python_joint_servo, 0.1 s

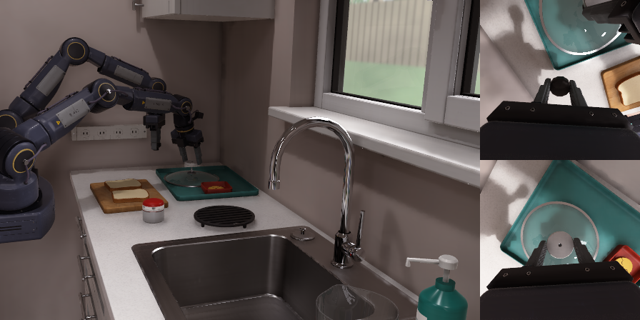R joints -37 79 -39 33 26 62 -18, 677 120 80, 27 20 -94, 60 -80 0, 55. L joints -13 42 -20 72 -7 67 151, 569 242 116, 0 0 -100, -48 -87 1, 36. Torso joints 567. Base. Camera 99 -1709 521, 38 90 -22, 92 -38 3
right.servo_j([-0.653, 1.377, -0.679, 0.581, 0.459, 1.087, -0.321])
right.gripper.move(0.055)
left.servo_j([-0.221, 0.726, -0.353, 1.261, -0.125, 1.173, 2.637])
left.gripper.move(0.036)
torso.move(0.567)
base.move(0.000, 0.000, 0.000)

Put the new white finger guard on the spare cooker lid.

right.servo_j([-0.648, 1.394, -0.675, 0.562, 0.460, 1.082, -0.316])
right.gripper.move(0.045)
left.gripper.move(0.026)
